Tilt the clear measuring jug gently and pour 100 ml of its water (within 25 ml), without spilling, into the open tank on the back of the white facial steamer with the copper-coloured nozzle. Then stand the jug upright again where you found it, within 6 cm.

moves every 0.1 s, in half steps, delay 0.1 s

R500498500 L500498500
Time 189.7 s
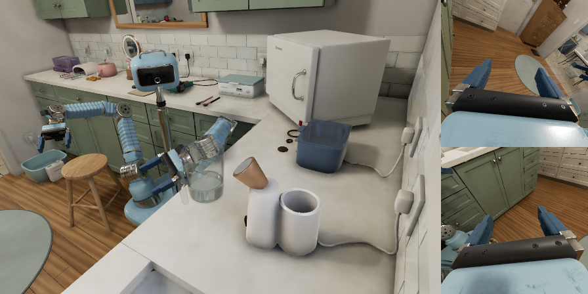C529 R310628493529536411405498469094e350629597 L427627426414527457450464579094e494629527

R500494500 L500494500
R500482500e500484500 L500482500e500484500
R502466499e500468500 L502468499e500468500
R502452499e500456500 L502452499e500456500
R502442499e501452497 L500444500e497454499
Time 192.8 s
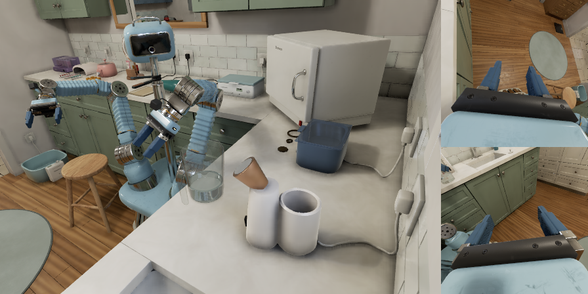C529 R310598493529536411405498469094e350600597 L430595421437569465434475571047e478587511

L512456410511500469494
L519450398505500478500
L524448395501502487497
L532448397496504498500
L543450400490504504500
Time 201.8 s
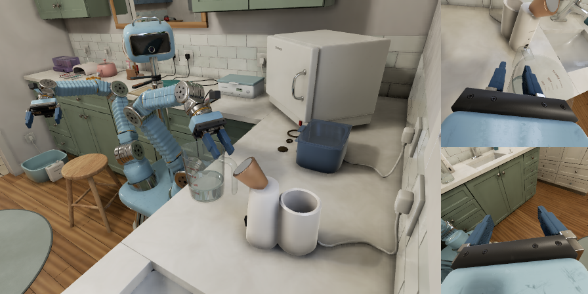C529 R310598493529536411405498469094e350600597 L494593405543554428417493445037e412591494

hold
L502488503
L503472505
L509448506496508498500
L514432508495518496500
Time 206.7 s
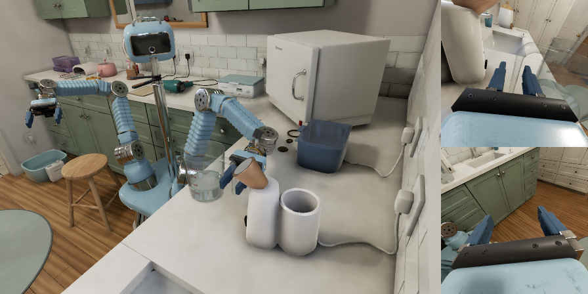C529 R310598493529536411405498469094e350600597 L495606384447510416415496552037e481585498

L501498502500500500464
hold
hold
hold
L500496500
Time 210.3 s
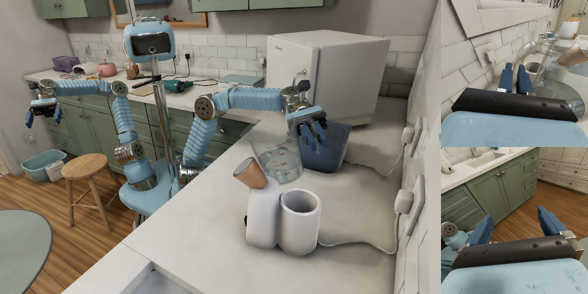C529 R311598493529536411405498469094e350600597 L552575382507511401404528496014e483586482

L557470497501472478500
L553472490502474477500
L548474486504476476500
L545478481506478475500
L540480477506480475500
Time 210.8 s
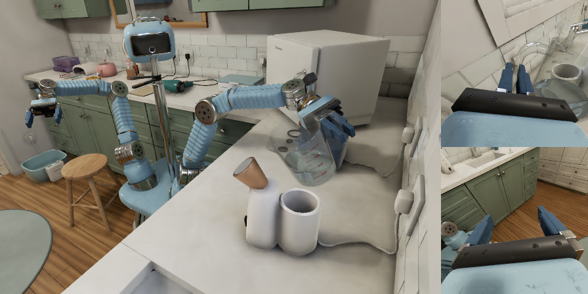C529 R311598493529536411405498469094e350600597 L566569379531510405415548478014e484587475

L535486473508482476500
L529488470508484476500
L523490469508486479500
L517492471505490482500
L513496475505492485500
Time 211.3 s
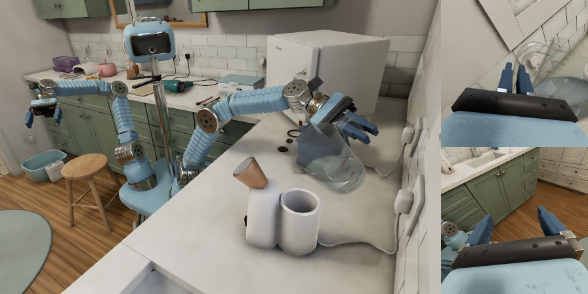C529 R311598493529536411405498469094e350600597 L574567371545509411431567472014e486591465

L509498480504494488500
L504496488503496493500
L501496494501498497500
L500494500
hold
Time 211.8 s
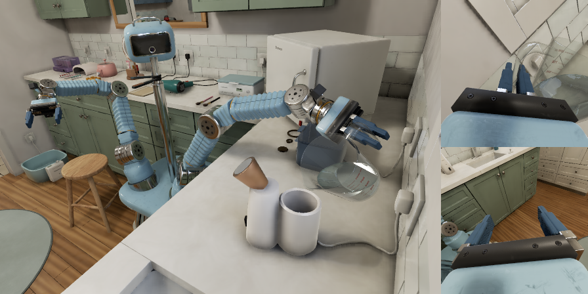C529 R311598493529536411405498469094e350600597 L576568367549508413438573471014e486592462

hold
hold
hold
L498494504498500501500
hold
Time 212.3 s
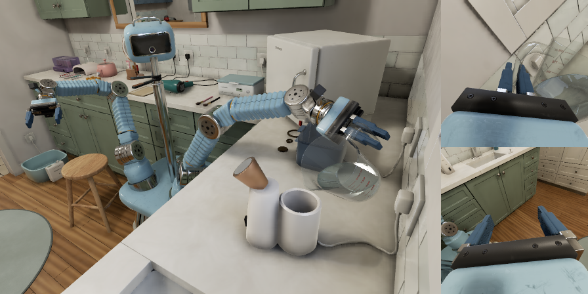C529 R311598493529536411405498469094e350600597 L576568367549508413438573472014e486592462

L496492505
hold
hold
hold
hold
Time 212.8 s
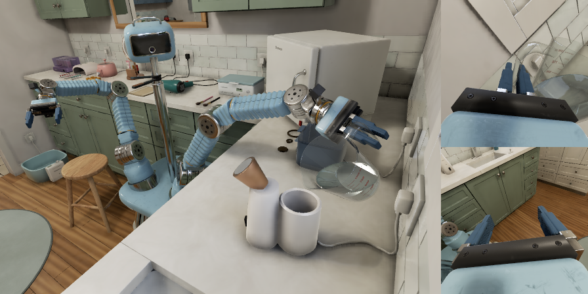C529 R311598493529536411405498469094e350600597 L575567367549508413438573471014e486592462

hold
hold
hold
hold
L499492503499500498500
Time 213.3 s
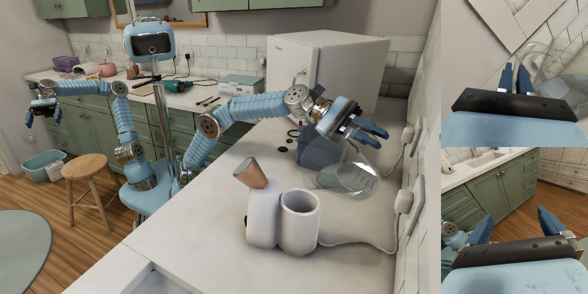C529 R311598493529536411405498469094e350600597 L575567367549508413438573471014e486592462

L497490502501500497500
L494486501501500494500
L493482500501500494500
L493480500503500493500
L493482500503500493500
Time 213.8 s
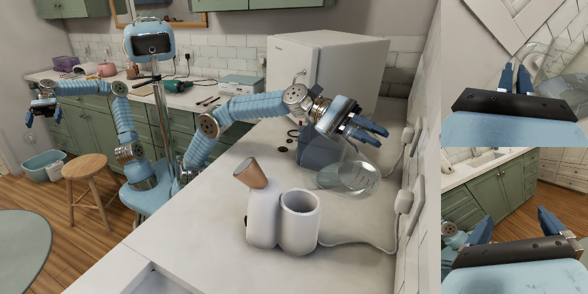C529 R311598493529536411405498469094e350600597 L574565367550507413442576472014e486592462

L491482501502500492500
L490480499502500492500
L490480499505500492500
L490482499505502492500
L492482498502500492500
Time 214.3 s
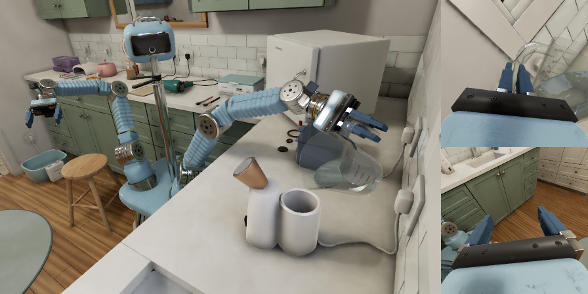C529 R311598493529536411405498469094e350600597 L573562366550507414448582476014e486592461

L492482498502500492500
L492484498501500494500
L494488501502500496500
hold
L497492502
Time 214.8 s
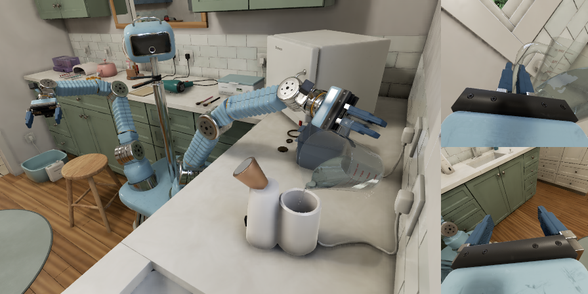C529 R311598493529536411405498469094e350600597 L571560365550506414453585478014e486593460

L497492502499500498500
L497492502
L497492502
L497492502502500499500
hold
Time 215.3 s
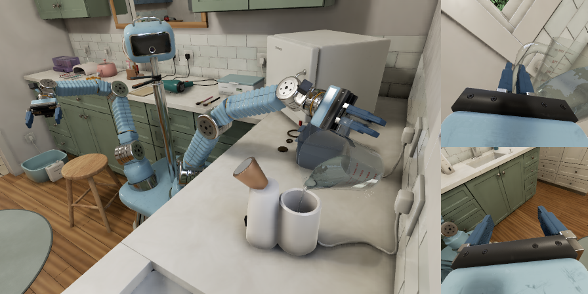C529 R311598493529536411405498469094e350600597 L571559365551505414454586478014e486592460

L498492501
hold
L498494504500500500500
L498492504
L497492502499500498500
